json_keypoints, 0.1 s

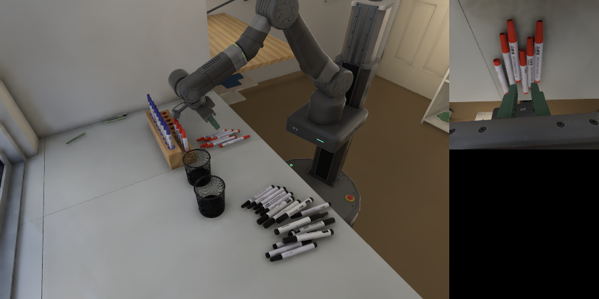R 528 -217 897, -42 17 -89, -29 -96 -5, 20. Base. Camera 1084 435 1503, -51 -56 -65, -71 70 -4
{"arm": {"points": [578.5, -237.8, 1003.3, 533.7, -197.9, 897.5, 521.9, -236.5, 895.7]}, "base": [0.0, 0.0, 0.000]}

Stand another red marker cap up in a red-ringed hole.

{"arm": {"points": [580.0, -232.9, 992.9, 530.0, -194.8, 888.7, 517.8, -233.4, 888.3]}, "base": [-0.1, 0.0, 0.000]}
